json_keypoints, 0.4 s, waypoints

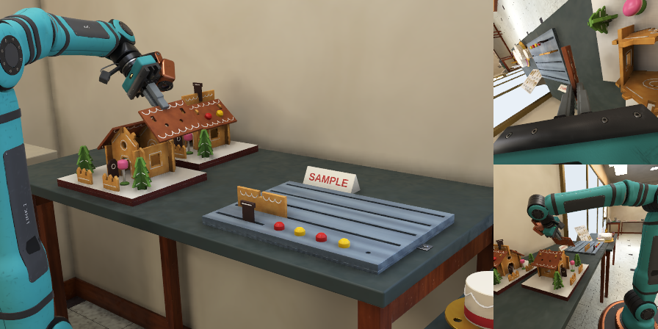R 499 199 197, 19 -67 -72, -13 70 -70, 7. Camera -232 -1210 474, 55 79 -27, 81 -58 -4
{"arm": {"points": [477.1, 279.7, 282.8, 501.3, 189.5, 206.2, 497.7, 208.3, 187.6]}}

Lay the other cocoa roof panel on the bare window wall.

{"arm": {"points": [461.0, 336.3, 253.9, 485.1, 244.5, 179.2, 480.3, 263.6, 159.4]}}
